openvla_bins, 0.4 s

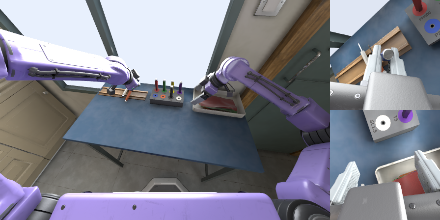R 163 -80 580, -44 35 83, 32 -80 51, 93. L -152 -144 582, 9 -6 99, 53 85 0, 15. Base. Head 0 52. Camera 517, 0 -62 -79

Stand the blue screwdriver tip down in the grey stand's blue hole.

128 128 128 128 128 128 251 147 131 122 120 133 77 1 128 128 128 128 128
